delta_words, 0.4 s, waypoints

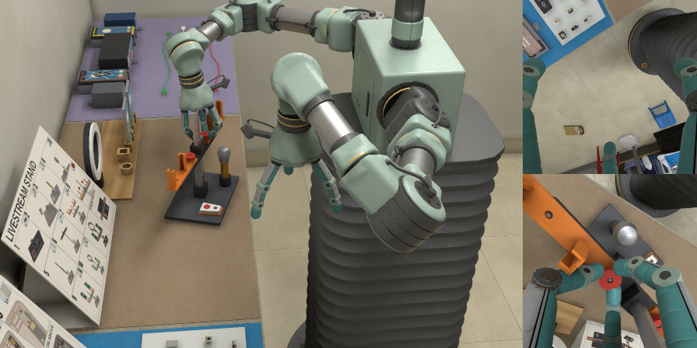R -157 982 1542, 15 99 -2, 4 -2 -100, 17, tips 0 -16 144, 15 3 144, -13 13 144. L 51 770 1002, 0 100 0, -8 0 100, 142, tips 0 82 147, 71 -41 147, -71 -41 147. Base. Camera 1959, -1 59 81, 100 1 0

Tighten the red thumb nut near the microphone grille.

R right 6 down 1 near 1 tipaway 1 open 2t501525485i463497475m524468474 L tipaway 0 B500500500
